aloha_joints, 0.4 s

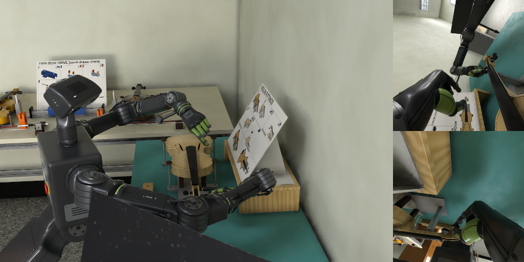R joints 81 44 -77 64 130 -107 86, 464 -193 104, -56 83 -5, -4 -9 -100, 0, tips 15 37 124, 16 54 126, 6 45 62, -10 43 56, -22 42 51. L joints 89 34 -68 93 115 -50 -59, 512 -23 231, 42 -45 -78, 29 89 -36, 10, tips 15 -29 124, 15 -65 125, 6 -44 74, -10 -40 66, -21 -39 60. Torso joints 287. Base. Camera -164 -1473 931, 37 85 -38, 91 -41 -2
[1.552, 0.595, -1.184, 1.630, 2.003, -0.867, -1.025, 0.11, 0.015, -0.029, 0.124, 0.015, -0.065, 0.125, 0.006, -0.044, 0.074, -0.010, -0.040, 0.066, -0.021, -0.039, 0.060, 1.408, 0.770, -1.343, 1.110, 2.272, -1.860, 1.494, 0.00, 0.015, 0.037, 0.124, 0.016, 0.054, 0.126, 0.006, 0.045, 0.062, -0.010, 0.043, 0.056, -0.022, 0.042, 0.051, 0.287, 0.000, 0.000, 0.000]

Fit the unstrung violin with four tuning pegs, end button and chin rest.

[1.552, 0.595, -1.184, 1.630, 2.003, -0.867, -1.025, 0.11, 0.015, -0.029, 0.124, 0.015, -0.065, 0.125, 0.006, -0.044, 0.074, -0.010, -0.040, 0.065, -0.021, -0.039, 0.060, 1.403, 0.783, -1.340, 1.139, 2.275, -1.849, 1.506, 0.00, 0.017, 0.050, 0.119, 0.018, 0.041, 0.121, 0.006, 0.045, 0.062, -0.010, 0.043, 0.056, -0.022, 0.042, 0.050, 0.287, 0.000, 0.000, 0.000]
